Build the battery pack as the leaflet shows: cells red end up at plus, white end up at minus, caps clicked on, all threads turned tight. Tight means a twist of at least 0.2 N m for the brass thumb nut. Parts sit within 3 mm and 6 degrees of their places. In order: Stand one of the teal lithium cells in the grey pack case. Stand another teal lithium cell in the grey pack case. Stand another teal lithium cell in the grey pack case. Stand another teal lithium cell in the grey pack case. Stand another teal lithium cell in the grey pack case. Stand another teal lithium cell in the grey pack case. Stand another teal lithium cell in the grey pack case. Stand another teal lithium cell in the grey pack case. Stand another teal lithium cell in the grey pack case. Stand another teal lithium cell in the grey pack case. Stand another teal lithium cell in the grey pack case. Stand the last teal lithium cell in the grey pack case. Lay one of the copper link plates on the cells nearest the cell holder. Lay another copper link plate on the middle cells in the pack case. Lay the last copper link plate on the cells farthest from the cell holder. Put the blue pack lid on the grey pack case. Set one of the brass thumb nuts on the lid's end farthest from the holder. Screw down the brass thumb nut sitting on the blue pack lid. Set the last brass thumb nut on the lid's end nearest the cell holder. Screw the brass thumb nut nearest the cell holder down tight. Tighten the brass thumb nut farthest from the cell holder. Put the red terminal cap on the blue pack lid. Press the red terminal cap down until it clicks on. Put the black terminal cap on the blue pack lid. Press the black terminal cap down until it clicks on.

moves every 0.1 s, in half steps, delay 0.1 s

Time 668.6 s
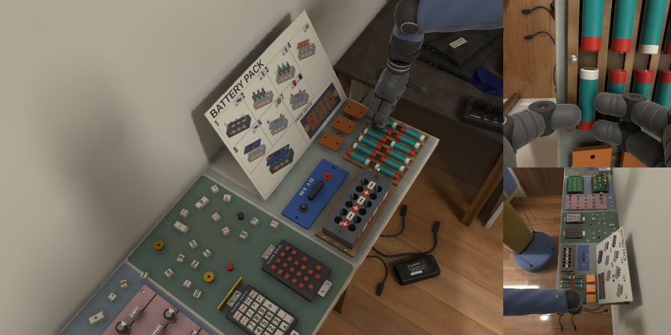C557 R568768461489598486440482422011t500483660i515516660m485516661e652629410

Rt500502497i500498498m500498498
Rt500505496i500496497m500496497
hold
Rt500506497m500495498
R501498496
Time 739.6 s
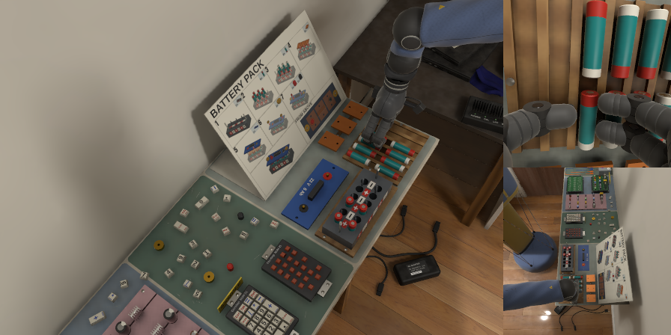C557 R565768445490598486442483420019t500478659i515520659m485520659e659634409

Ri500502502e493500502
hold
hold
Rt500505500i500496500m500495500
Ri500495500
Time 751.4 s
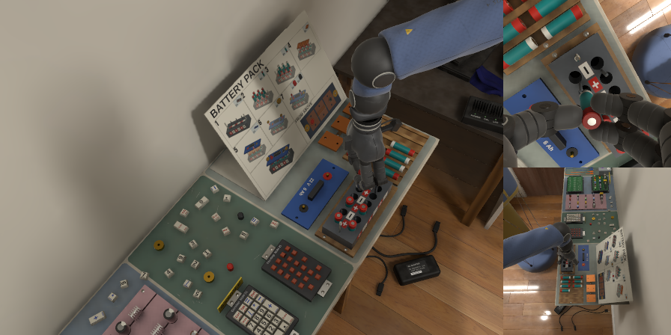C557 R545746401503600491530490405005t500485658i515512659m485513660e639611409

hold
R499498496502500501500
hold
hold
R499500497
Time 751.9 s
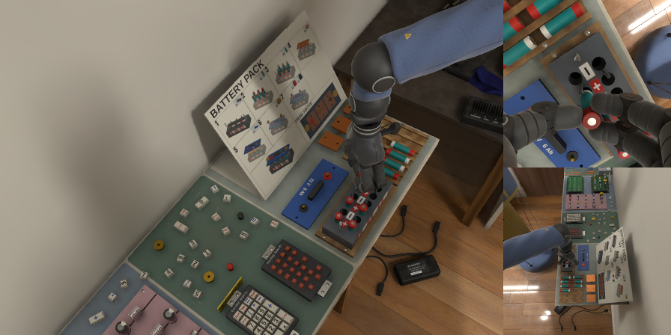C557 R545748401503600492530492405005t500485658i515512659m485513660e639613409

R501504498
R501506498
R499504497
R499504497
R499504497
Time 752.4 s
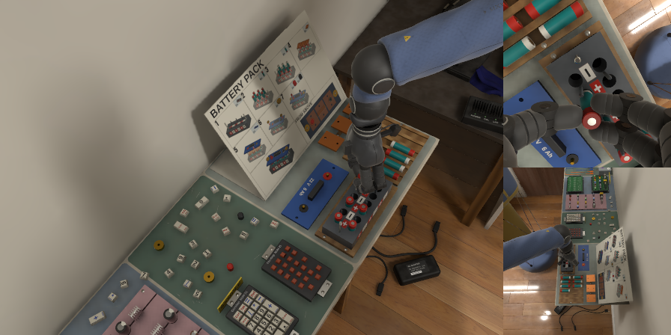C557 R545750401503600492530491405005t500485658i515512659m485513660e639614409

R499510497
R499518497
R501520498
R501518498e489512501
R499510496
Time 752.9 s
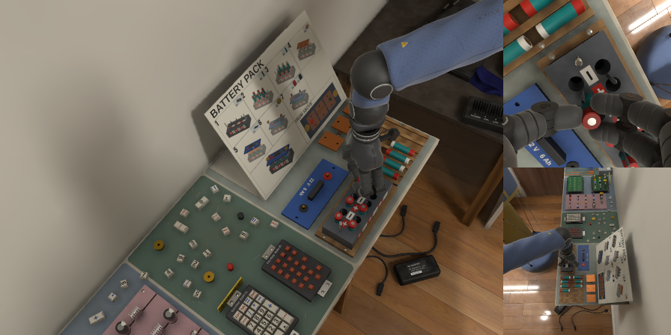C557 R545755401503600492530491405005t500485658i515512659m485513660e637617409

R499502496
hold
R499496497
Rt500504498i500497499m500495498
Rt500502499i500499499m500498499
Rt500499500i500501500m500501500
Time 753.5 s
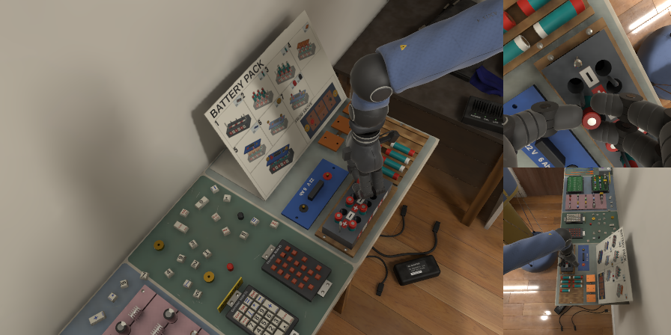C557 R545755401503600492530491405005t500485658i515513659m485513660e637617409

Rt500498500i500502500m500502500
Rt500497500i500503500m500503500
Rt500496500i500504500m500504500
Rt500495500i500506500m500506500
Rt500497500
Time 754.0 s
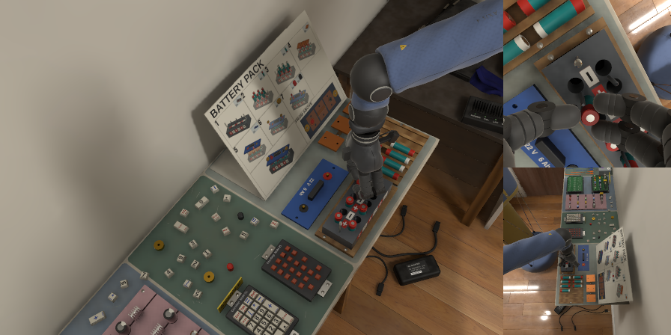C557 R545755401503600492530491405012t500481658i515516660m485516660e637617409

hold
hold
R499496497
R501478498
R503454499500502500500
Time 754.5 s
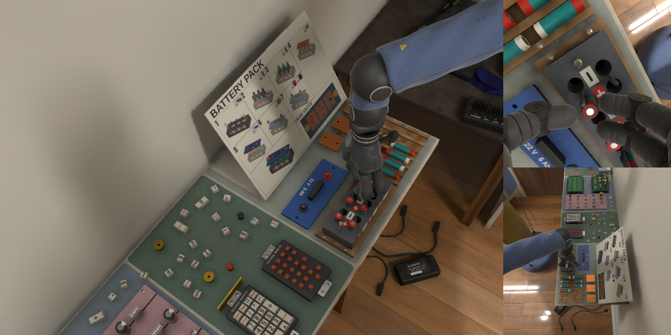C557 R545755401503600492530491405020t500479658i515520660m485521660e638616409

R514446509498510499500
R528452524498522499500
R544466539496534499500
R558480550496542499500e566502496
R564492556496546501500e573506494
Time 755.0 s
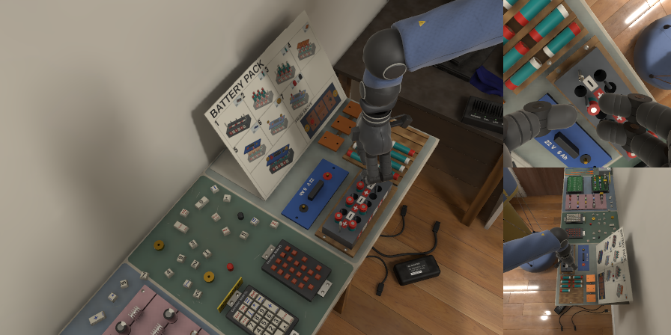C557 R551744406501599490515490402020t500479658i515520660m485521661e648612409

R566494555496548501500e578516493
R568498555496548501500e580524492
R566508555496548501500e570526491
R565524552496548501500
R560540549497544501500
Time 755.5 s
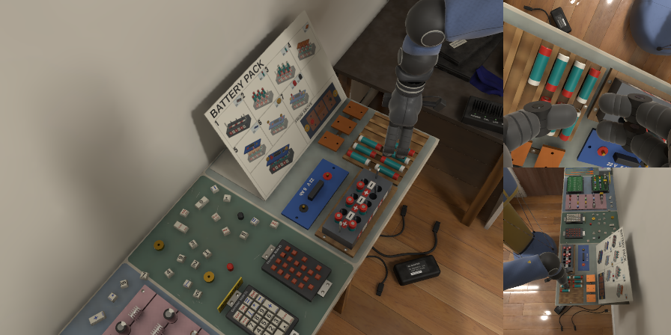C557 R571745424494599486466485407020t500479658i515520660m485521661e672618406

R550550541498536499500
R538552531500528500500
R522544517500518500500
R513532506500508500500
R504516501502502501500
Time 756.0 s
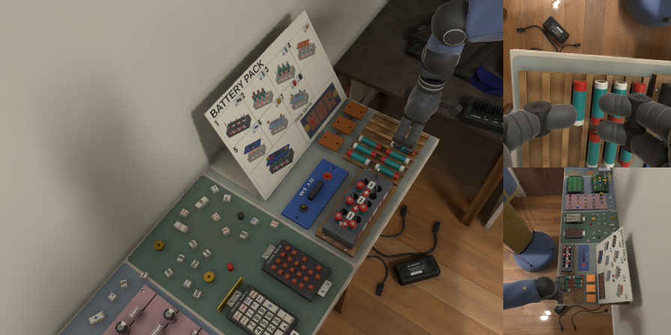C557 R581757433490598485443483420020t500479658i515520660m485521660e679627405

hold
R499498497
hold
R499498497
R497514497e491508503
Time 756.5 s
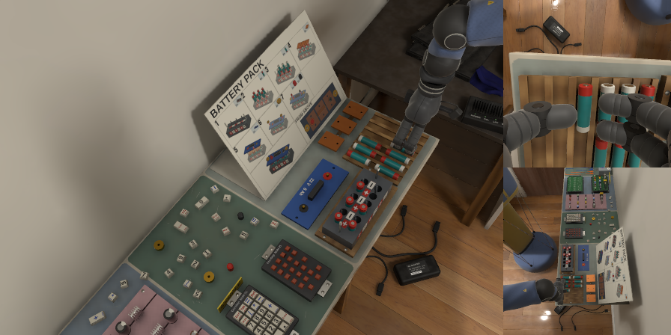C557 R582760433490599486442483420020t500479658i515520660m485521660e680628405

R497534497e488520505
R497540497e487522506
R499532497e492522506
R499514497
hold
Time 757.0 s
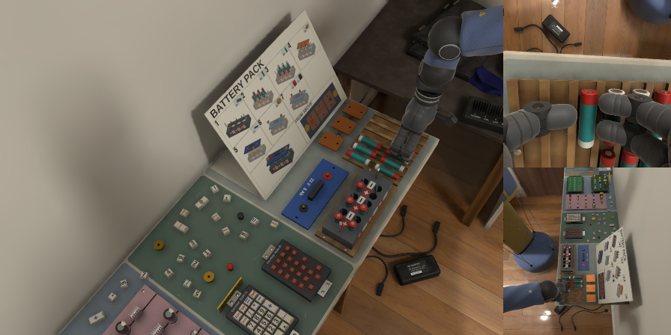C557 R581768433490598486442482420019t500479658i515520659m485520659e678632406

Ri500500501
Rm500501501
Rt500504500i500499501m500499501
Rt500505500i500496501m500496501
Rt500505500
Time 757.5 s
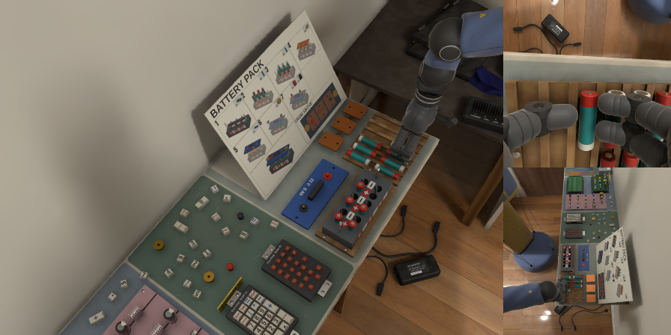C557 R581768433490598486442482420014t500481658i515518659m485518659e678632406

Rt500504500i500496501m500496501
Rt500498500i500501500m500501500
Rt500500499i500499499m500499499
Rt500503497i500497498m500497498
Rt500506497i500495498m500495498
hold
